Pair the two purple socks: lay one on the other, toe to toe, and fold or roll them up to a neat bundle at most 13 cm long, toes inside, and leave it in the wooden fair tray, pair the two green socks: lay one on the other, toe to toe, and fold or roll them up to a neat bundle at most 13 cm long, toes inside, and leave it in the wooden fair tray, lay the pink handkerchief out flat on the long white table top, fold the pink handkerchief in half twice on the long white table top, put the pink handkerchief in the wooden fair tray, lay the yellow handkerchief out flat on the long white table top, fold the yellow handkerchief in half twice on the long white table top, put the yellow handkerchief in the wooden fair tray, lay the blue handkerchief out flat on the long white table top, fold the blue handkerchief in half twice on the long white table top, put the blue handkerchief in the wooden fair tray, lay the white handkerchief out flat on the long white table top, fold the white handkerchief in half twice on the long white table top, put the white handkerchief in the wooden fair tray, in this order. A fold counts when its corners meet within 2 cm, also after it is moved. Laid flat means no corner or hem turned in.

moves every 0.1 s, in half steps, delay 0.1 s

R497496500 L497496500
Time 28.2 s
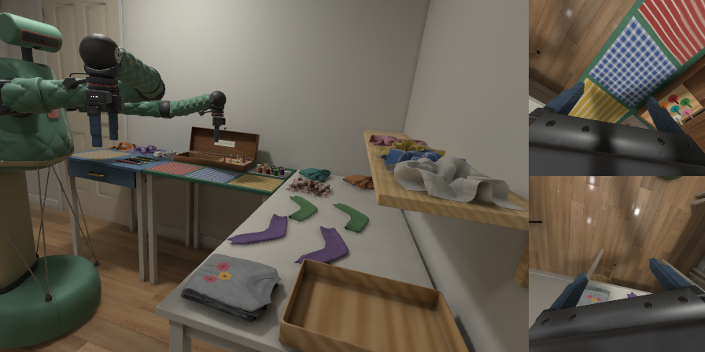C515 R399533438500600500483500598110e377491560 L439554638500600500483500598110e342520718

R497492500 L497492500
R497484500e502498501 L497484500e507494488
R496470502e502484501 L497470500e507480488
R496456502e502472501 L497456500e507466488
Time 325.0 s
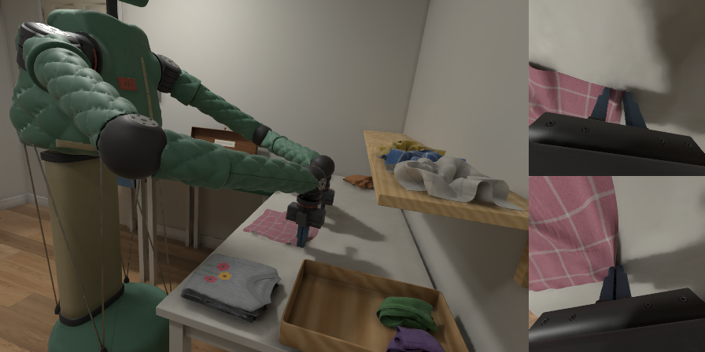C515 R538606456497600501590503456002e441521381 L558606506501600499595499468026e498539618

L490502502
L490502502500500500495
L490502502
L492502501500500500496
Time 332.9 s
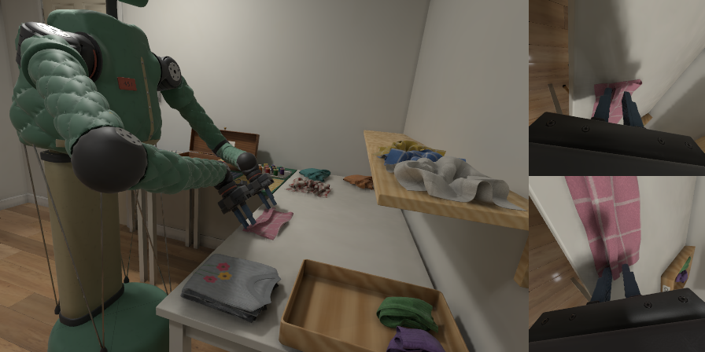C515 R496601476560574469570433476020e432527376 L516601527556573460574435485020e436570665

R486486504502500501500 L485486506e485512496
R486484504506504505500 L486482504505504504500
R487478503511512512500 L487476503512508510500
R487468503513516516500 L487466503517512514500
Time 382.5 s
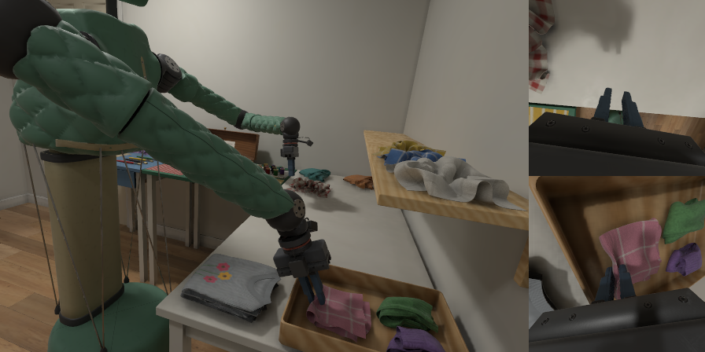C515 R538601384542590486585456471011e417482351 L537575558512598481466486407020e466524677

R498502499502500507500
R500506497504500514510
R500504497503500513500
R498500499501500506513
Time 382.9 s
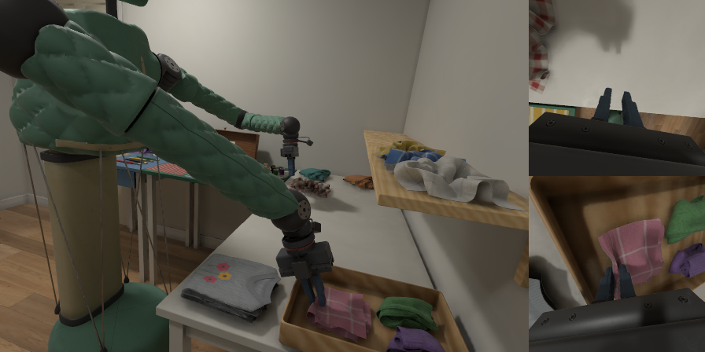C515 R539602384536593488588462471021e419481353 L538575558512598481466486407020e466524677

hold
R496494502
R492482501
R487468503
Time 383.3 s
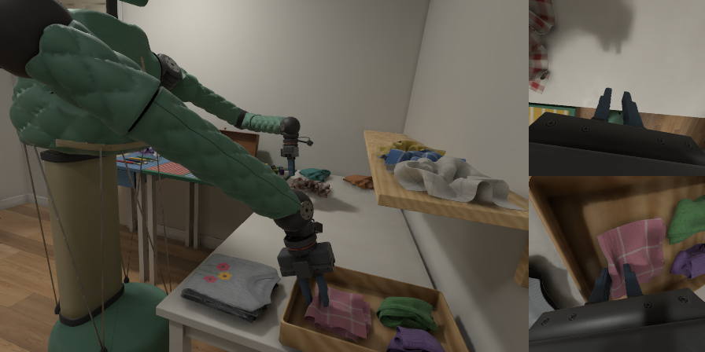C515 R538601384535593488588463471024e419480353 L538575558512598481466486407020e466524677

R485454503
R485448503501502498500
R490452500505512497500
R496464499509522495500e497496497
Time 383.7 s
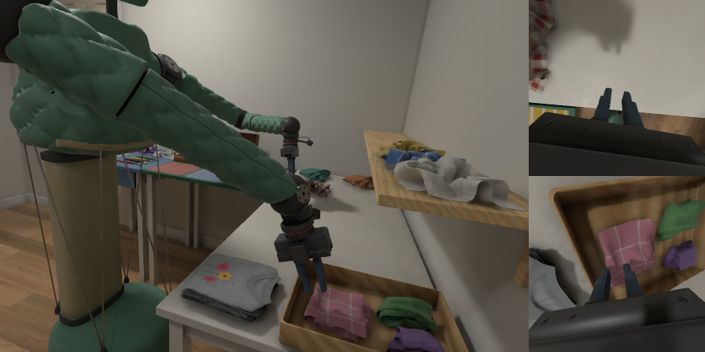C515 R536592385536593488587462467024e414476350 L537575558512598481466486407020e466524677

R499468494512528492500e498500499
R498468493512528492500e497502497
R498470490512528492500e491502495
R499472489512528492500
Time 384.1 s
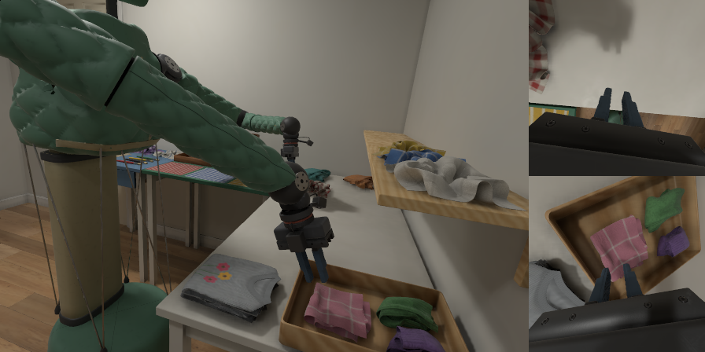C515 R536586384539591488576461447024e411475348 L538575558512598481466486407020e466524677

R498474486513528493500
R498476486513528493500
R500482484512528492500
R501486483509526492500
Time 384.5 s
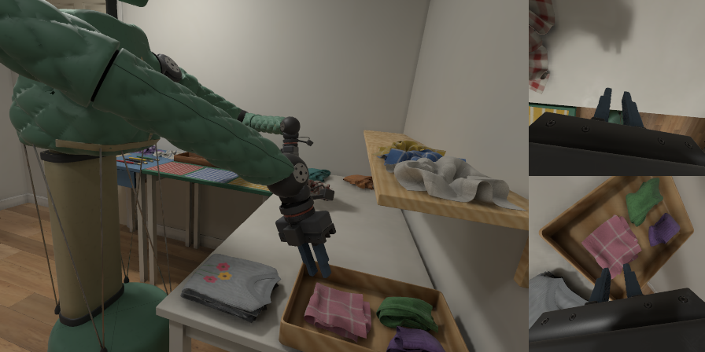C515 R536582381541590488561463430024e407475346 L537575558512598481466486407020e466525677

R502490488507518495500
R498494496
hold
hold
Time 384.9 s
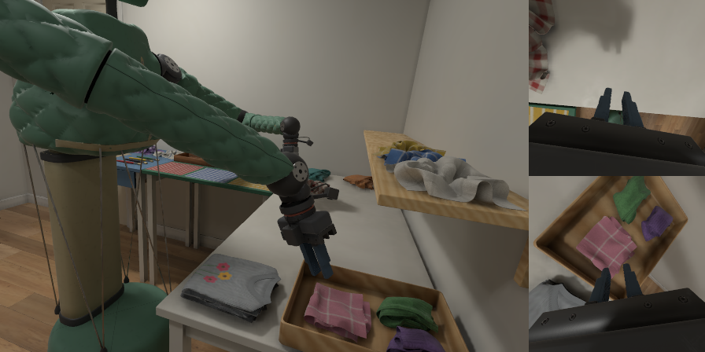C515 R537581379542590487554464424024e406476345 L538575558512598481466486407020e466525677

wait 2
R498504496499488504500
R498512493498478512500
R498518490497474516500
R499520492497474516500e535504518
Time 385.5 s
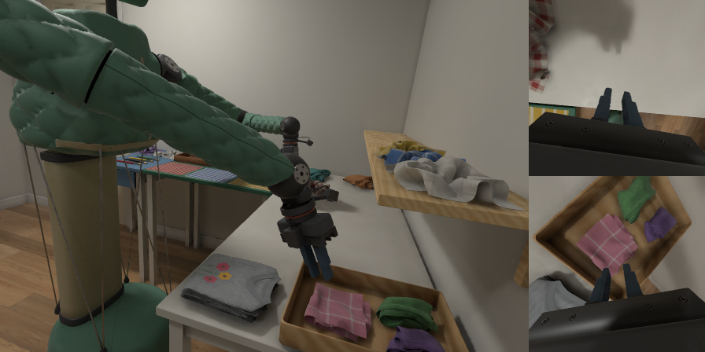C515 R537583378539592491563466430024e408476346 L537575558512598481466486407020e466525677

R499520492497476516500
R501518493497476516500
R498522493497474516500
R499522492497474516500
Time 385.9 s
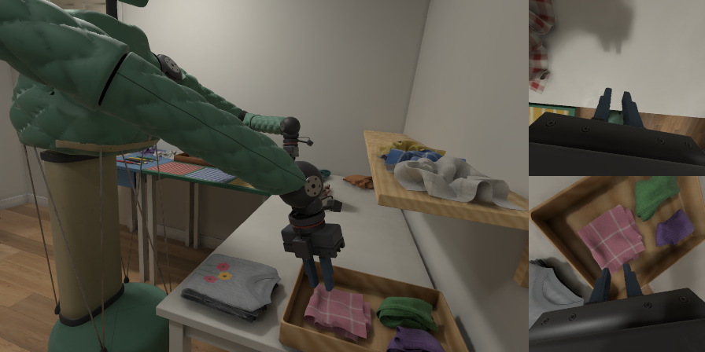C515 R537587377530595495577473442024e411476348 L538575558512598481466486407020e466525677

R498524493497474516500
R499526494499476517500
R501528493499480517500
R502528494501484518500
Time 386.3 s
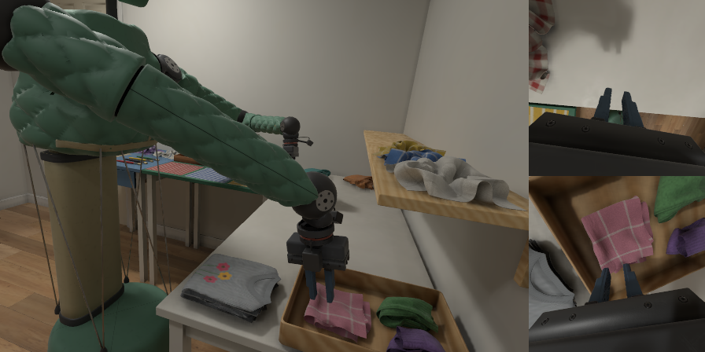C515 R537593375519598498589482458024e416480351 L538575558512598481466486407020e466525677

R501528496499488520500
R501526496501490518500
R500522497500494513500
R500518497501498508500
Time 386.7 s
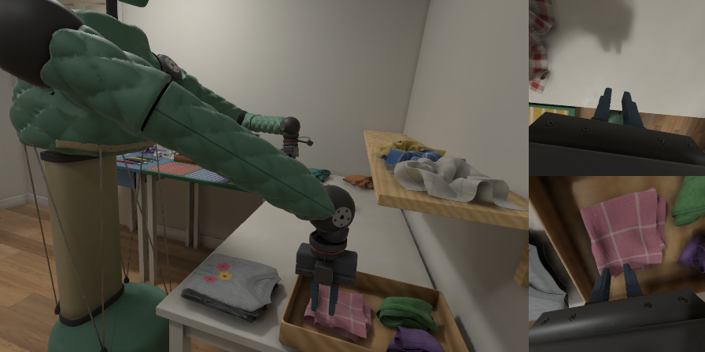C515 R538599374505600500594495467024e423484356 L538575558512598481466486407020e466525677

R500510497501500506500
R498508499
R497504500502500501497
R497502500
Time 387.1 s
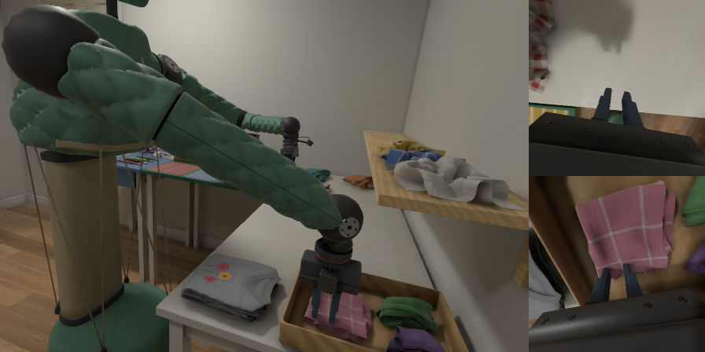C515 R539602374500600500595500468024e426487358 L538575558512598481466486407020e466525678

hold
hold
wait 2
R498498499500500500503
R498500499
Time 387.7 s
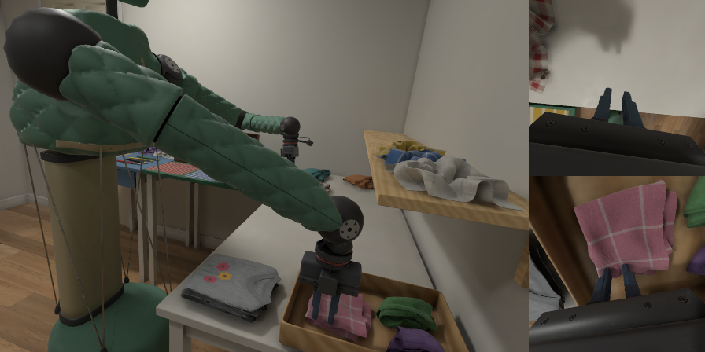C515 R539603374500600501595500468021e426488358 L538575558512598481466486407020e466525678

R497502500
R496502499
R497502497500500500497
R497502497
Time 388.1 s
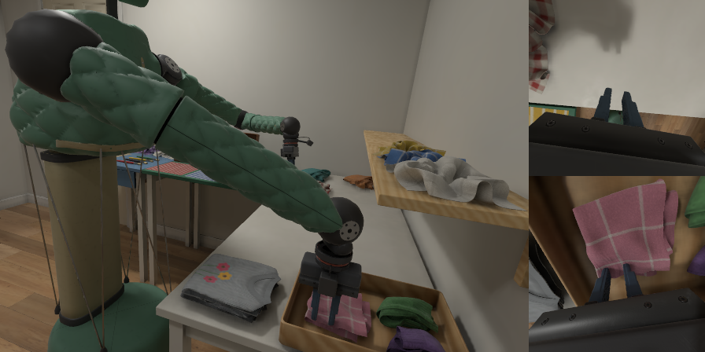C515 R539604374500600501595500468024e427488359 L538575558512598481466486407020e466525678

hold
hold
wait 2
R497498500498500499503
hold
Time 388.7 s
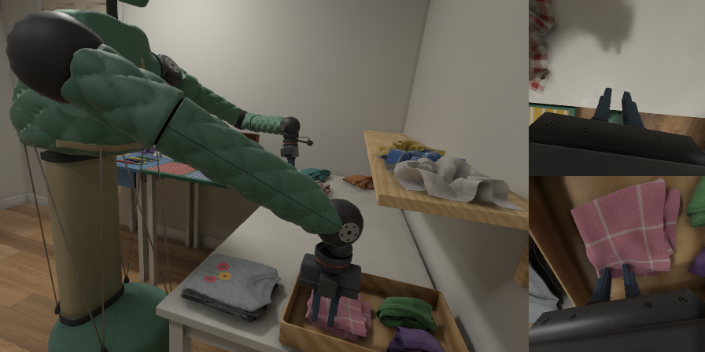C515 R539604374500600501595500468021e427488359 L538575558512598481466486407020e466525678

R497498500500500500500
R498498499500500500497
hold
hold
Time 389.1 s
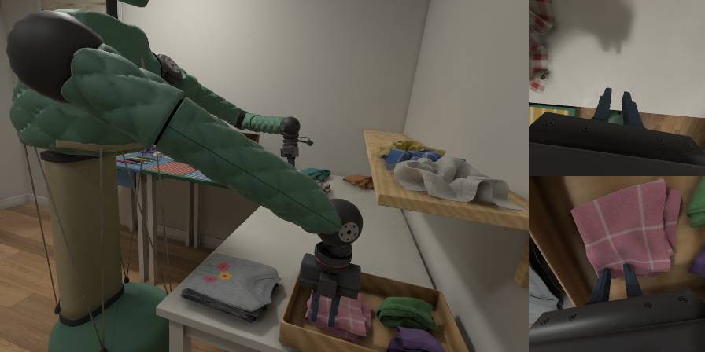C515 R539604374500600500595500468021e427488359 L538575558512598481466486407020e466525678

R497500500
R496502499
R496502499
R497502500500500500503
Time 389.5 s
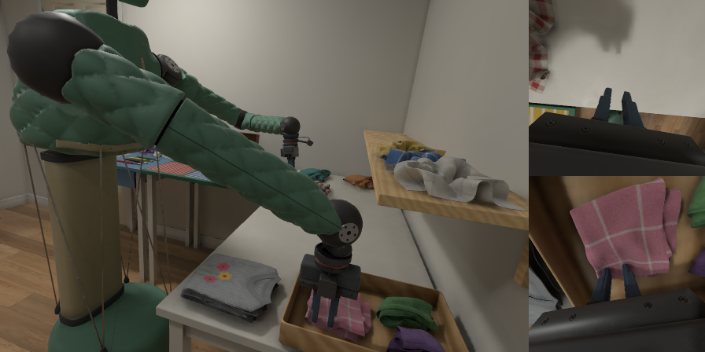C515 R539605374500600500595500468021e427488359 L538575558512598481466486407020e466525678

hold
hold
R497502497502500501497
hold
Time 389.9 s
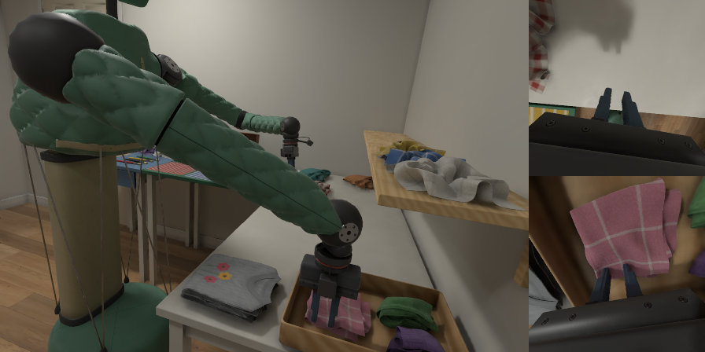C515 R539605374500600500595500468023e427489359 L538575558512598481466486407020e466525677

hold
hold
hold
R494480501498500493500
R491464498494500488503
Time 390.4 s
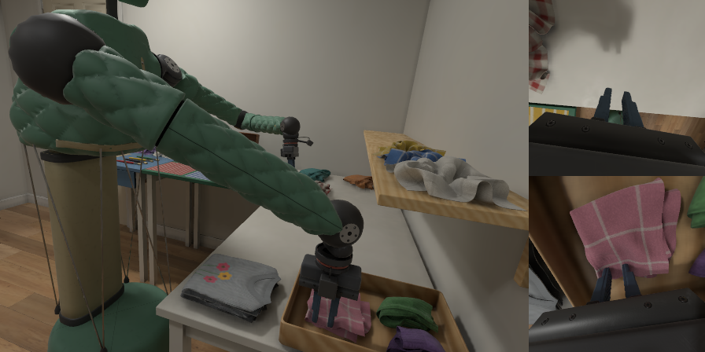C515 R539604374501600500595499468020e426488358 L538576558512598481466486407020e466525677

R491454498494500485500
R490456500496502486500
R493456502501508483500
R493462502504514480500
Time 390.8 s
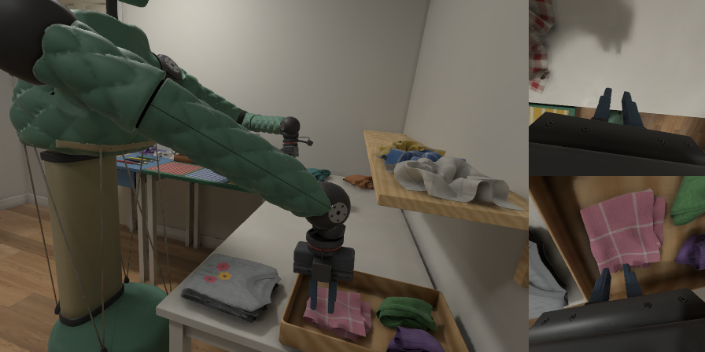C515 R537595374512599497593488466023e419482353 L537575558512598481466486407020e466525678

R495464503505518478500
R493466502506520479500
R493468502506520479500
R493468502506520479500e477496487
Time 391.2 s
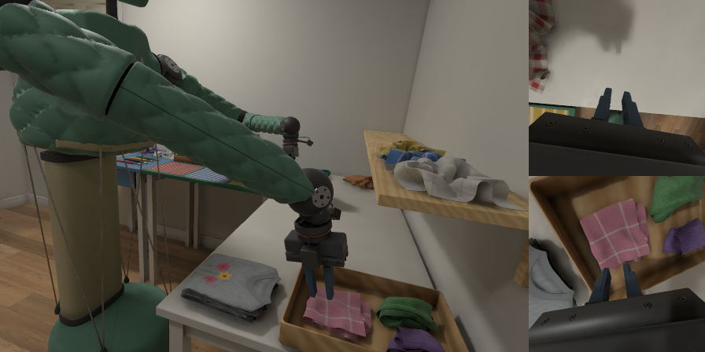C515 R536588375527596498585475453023e410479348 L538575558512598481466486407020e466525678

R493470505506520477500e480492489
R495474503506518479500e482502491
R496482502503510487500e493504497
R496496499501504496500
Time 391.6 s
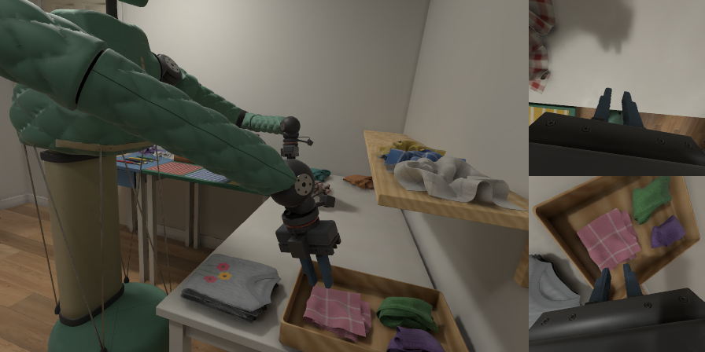C515 R536583375539592497575467443023e405477345 L537575558512598481466486407020e466524677

hold
R497498500
hold
hold
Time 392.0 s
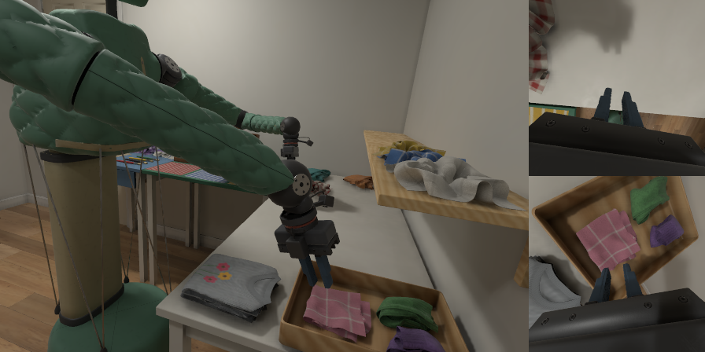C515 R536583375539592497574466442023e404477344 L538575558512598481466486407020e466525677

hold
R497496500
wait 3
R499498502503514503497
R497500503506528505500
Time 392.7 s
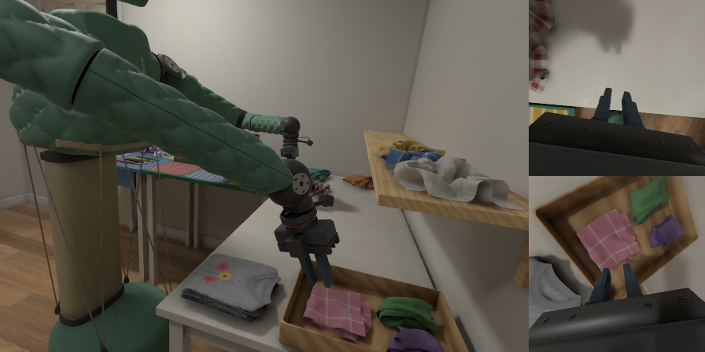C515 R536583375539592496572467439020e404477344 L537575558512598481466486407020e466525677

R496500505508534506500
R496502505509534508500
R496502505509534508500
R497504503508534506500
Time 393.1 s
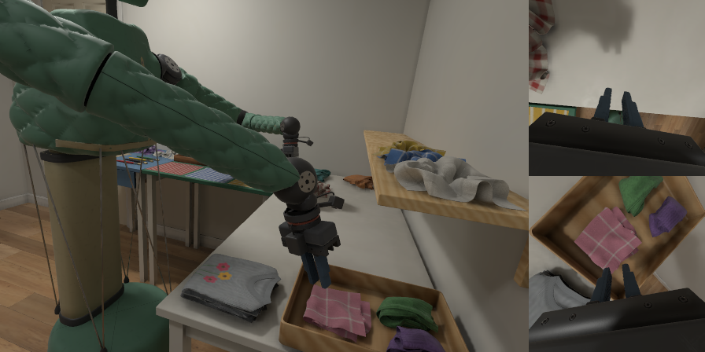C515 R536584377533594494557475421020e407478346 L538575558512598481466486407020e466525677

R496504502508534506500e530504517
R496506502508534506500
R497504503508534506500
R497508503509534508497
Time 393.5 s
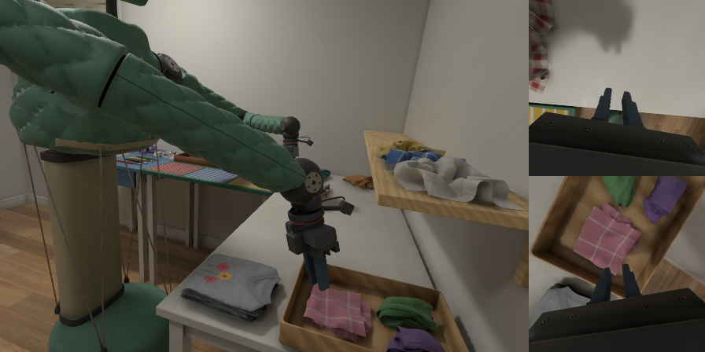C515 R535586377527596492539481410020e410477347 L538575558512598481466486407020e466524677

R496508502509534508497
R496510502507532508500
R495512503507534508500
R495512503508534506500
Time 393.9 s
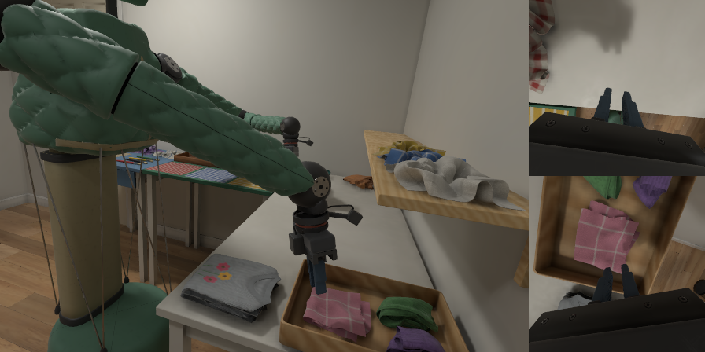C515 R535588378520598492516489402017e413479349 L538575558512598481466486407020e466524677

R496512502508534506500
R496512502509534508500
R497512500509534508500e531516519
R496512502508534506500
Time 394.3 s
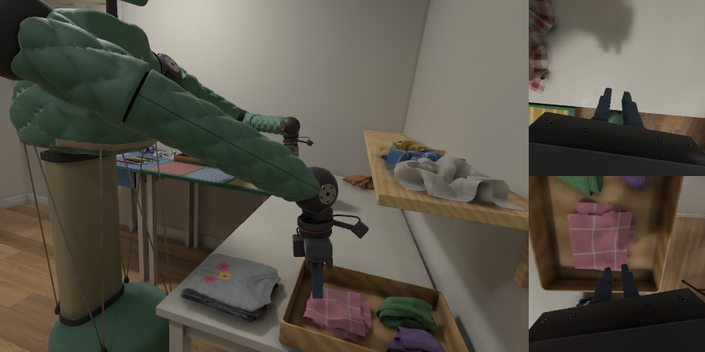C515 R535591378512599494492495400017e416482351 L538575558512598481466486407020e466524677

R496512502508534506500
R494514501508530506500
R494522501507520508500
R494526501504508508500
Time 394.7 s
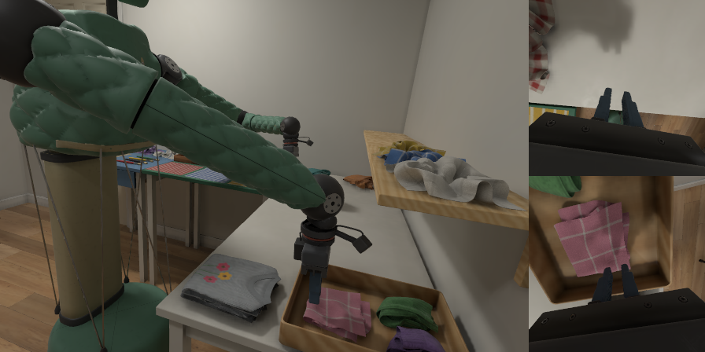C515 R534595378507600498469500405017e418484353 L538575558512598481466486407020e466525677

R496526502504500508500
R497522500504498508500
R494518501
R493510499
